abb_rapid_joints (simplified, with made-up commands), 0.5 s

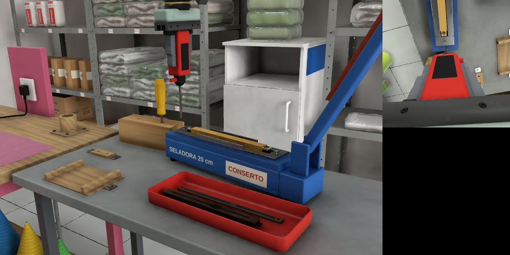R joints 43 49 37 66 -28 73 -75, 630 -259 1056, 0 0 -100, -92 40 0, 42. Torso joints 576. Base. Camera -240 -616 1169, 89 34 -29, 35 -94 -3
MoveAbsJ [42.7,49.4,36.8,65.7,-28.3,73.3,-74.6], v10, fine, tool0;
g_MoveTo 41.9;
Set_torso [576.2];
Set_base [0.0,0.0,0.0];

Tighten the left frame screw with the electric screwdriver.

MoveAbsJ [42.8,50.0,36.5,64.4,-28.2,74.0,-74.8], v20, fine, tool0;
g_MoveTo 31.8;
